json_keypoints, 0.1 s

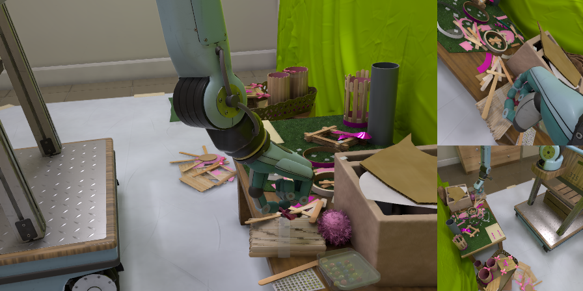R 639 -475 43, 0 0 -100, 97 25 0, 0, tips 18 37 106, 19 54 108, 7 44 64, -10 42 57, -22 41 52. Camera 429 -1150 458, 16 91 -39, 98 -20 -5
{"arm": {"points": [639.4, -475.4, 163.0, 629.7, -477.8, 43.0, 649.1, -472.9, 43.1], "thumb": [17.8, 37.1, 106.4], "index": [19.1, 54.1, 108.1], "middle": [6.8, 44.4, 64.0], "ring": [-10.4, 42.3, 57.3], "little": [-21.7, 40.7, 52.2]}}

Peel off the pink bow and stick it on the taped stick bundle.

{"arm": {"points": [635.9, -486.7, 142.9, 627.8, -488.8, 22.8, 647.1, -483.7, 23.0], "thumb": [17.6, 39.8, 104.7], "index": [19.1, 50.9, 106.4], "middle": [6.8, 44.5, 64.0], "ring": [-10.6, 42.5, 57.1], "little": [-21.3, 40.7, 52.1]}}
